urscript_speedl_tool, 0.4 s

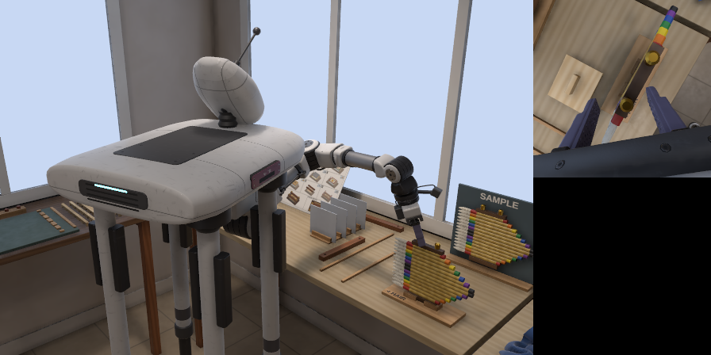R 454 664 1339, 35 94 -5, -14 0 -99, 60. Base. Camera 1665, 0 33 94, 100 1 0

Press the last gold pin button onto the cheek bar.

speedl(in_tool([-0.017, 0.000, -0.088, 0.00, 0.11, 0.00]), a=5)
rq_move(115)
set_base([0.000, 0.000, 0.000])
